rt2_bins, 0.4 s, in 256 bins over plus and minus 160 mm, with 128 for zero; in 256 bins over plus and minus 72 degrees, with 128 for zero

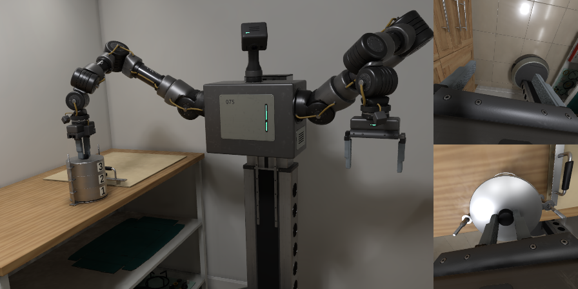R 378 -571 1023, 0 0 -100, -99 -13 0, 29. L 451 475 1082, 0 0 -100, 0 -100 0, 110. Base. Camera 1528 587 1368, -87 -45 -21, -45 89 -4

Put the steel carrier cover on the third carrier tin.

0 128 128 128 128 128 128 158 128 128 128 128 128 128 0 128 128 128
